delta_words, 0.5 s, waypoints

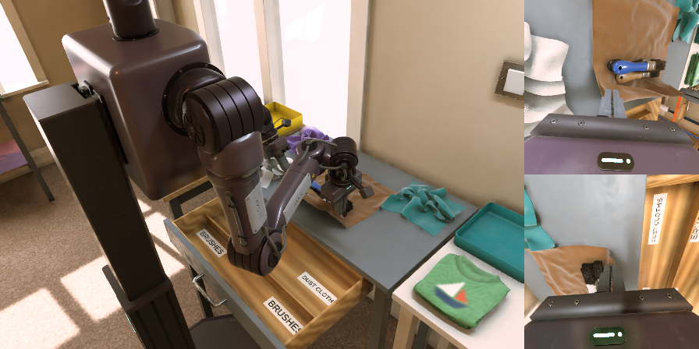R 147 724 796, 2 98 17, -78 12 -61, 2. L 15 750 1016, 41 84 -36, 47 -53 -70, 2. Base. Camera 1613, -6 59 80, 100 10 0

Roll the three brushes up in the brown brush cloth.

R right 28 up 13 away 16 tipnear 4 cw 1 tipright 6 open 2 L left 4 up 21 away 7 tipaway 1 tipright 1 open 2 B500500500
